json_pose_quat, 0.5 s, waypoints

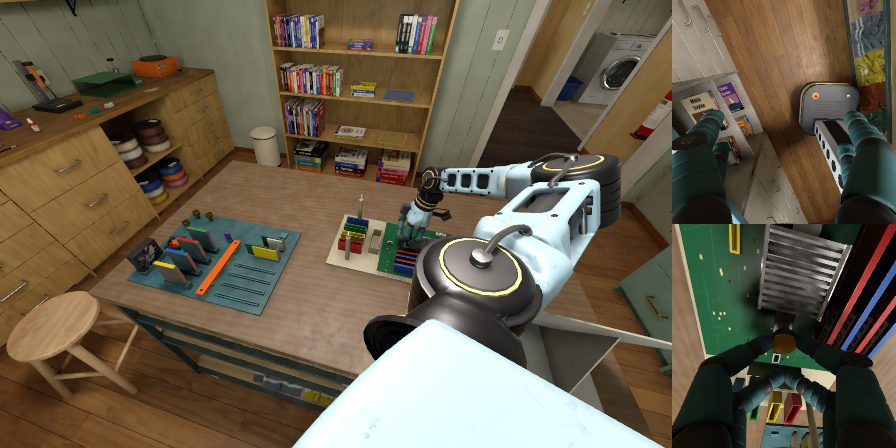R 237 -643 73, 18 11 -98, -52 85 0, 19, tips 19 -17 131, 19 18 131, -19 6 127, -19 -6 127. L 299 356 232, 0 0 -100, 0 -100 0, 112, tips 19 66 131, 19 -66 131, -19 -66 131, -19 66 131. Base. Head -55 44. Camera 97 -70 661, 41 -59 -70, -82 -57 0
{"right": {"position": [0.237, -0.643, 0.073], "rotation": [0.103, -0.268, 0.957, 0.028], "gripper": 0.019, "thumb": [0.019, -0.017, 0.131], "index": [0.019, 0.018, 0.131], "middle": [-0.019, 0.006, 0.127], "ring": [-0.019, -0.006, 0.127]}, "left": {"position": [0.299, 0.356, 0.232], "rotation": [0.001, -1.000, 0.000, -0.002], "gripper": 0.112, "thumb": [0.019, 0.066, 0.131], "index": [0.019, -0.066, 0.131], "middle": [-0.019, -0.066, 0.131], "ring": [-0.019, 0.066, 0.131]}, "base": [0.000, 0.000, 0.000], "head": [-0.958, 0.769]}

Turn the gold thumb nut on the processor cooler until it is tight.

{"right": {"position": [0.236, -0.660, 0.074], "rotation": [0.105, 0.349, 0.930, -0.042], "gripper": 0.004, "thumb": [0.019, -0.004, 0.126], "index": [0.019, -0.002, 0.123], "middle": [-0.019, -0.001, 0.123], "ring": [-0.019, 0.002, 0.124]}, "left": {"position": [0.299, 0.357, 0.231], "rotation": [0.001, -1.000, 0.000, -0.001]}}
